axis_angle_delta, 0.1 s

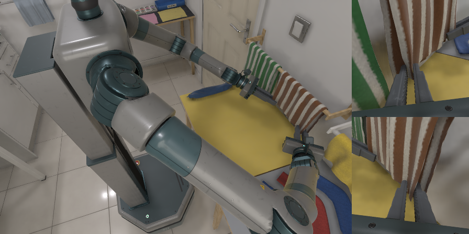R 738 -252 895, 64 70 -31, 74 -68 0, 14. L 742 -61 888, 62 -71 -32, -75 -66 0, 13. Base. Camera 132 -585 1641, 12 63 -77, 95 -30 -9

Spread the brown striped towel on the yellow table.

right position: 0.2 -0.1 0.0; rotation: 0.60 0.67 0.43 0.1; gripper: 0.8
left position: 0.2 0.1 0.0; gripper: 0.8
base: 0.0 0.0 0.0
